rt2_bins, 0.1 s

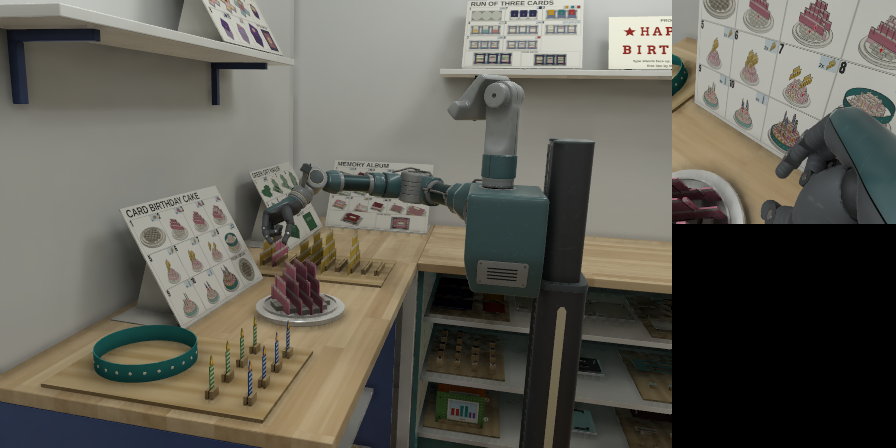R 609 -104 143, -24 62 -74, 95 31 -6, 11, tips 15 28 124, 15 65 125, 6 44 74, -10 40 66, -21 39 59. Base. Camera 84 1333 504, 24 -95 -20, -97 -25 2

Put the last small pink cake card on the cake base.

0 133 110 126 127 127 121 225 128 128 128 128 128 128 128 128 128 128 128 128 128 128 128 128 128 128
